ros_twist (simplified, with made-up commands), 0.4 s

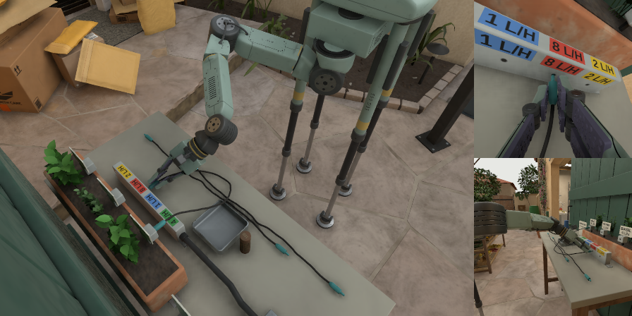R 821 -206 895, 68 -44 -58, -12 -86 50, 11. Base. Camera 1126 325 1709, -49 -38 -78, -61 79 0

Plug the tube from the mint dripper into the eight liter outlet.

twist: {linear: {x: 0.031, y: -0.006, z: -0.001}, angular: {x: 0.00, y: 0.00, z: -0.01}}
gripper: {position: 0.000}
cmd_vel: {linear: {x: 0.000, y: 0.000}, angular: {z: 0.000}}
